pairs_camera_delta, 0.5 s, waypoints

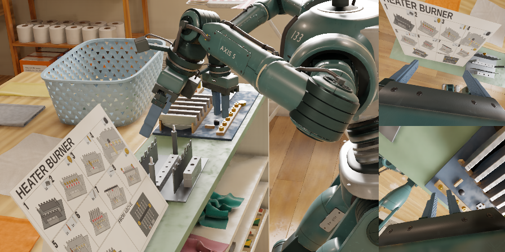R 95 -41 1876, 5 92 40, -65 -27 71, 24. L -66 -16 1238, -41 79 46, 25 -39 88, 110. Base. Camera 792, -5 -92 -40

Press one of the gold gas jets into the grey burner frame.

R: position x=+1 y=+26 z=+5 rotation rx=-0.1 ry=-1.1 rz=-0.4 | L: position x=-1 y=+0 z=-1 | base forward=+0 left=+0 turn_left=+0.0
